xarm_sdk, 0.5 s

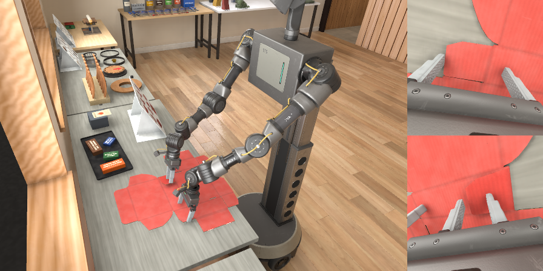R 634 -67 29, 28 26 -93, -5 -96 -28, 42. L 644 153 17, 26 -2 -97, -5 -100 0, 110. Base. Camera 1019 1047 1125, -38 -73 -57, -90 44 3
right.set_servo_cartesian([633.7, -66.6, 28.9, -163.1, -14.5, -7.6])
right.set_gripper_position(325)
left.set_servo_cartesian([643.6, 152.7, 17.4, 179.8, -14.9, -2.6])
left.set_gripper_position(850)
base.move(0.0, 0.0, 0.0)

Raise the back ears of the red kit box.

right.set_servo_cartesian([632.8, -66.1, 22.8, -162.6, -14.4, -7.6])
left.set_servo_cartesian([644.3, 134.9, 41.1, 189.3, -14.8, -5.3])
left.set_gripper_position(849)
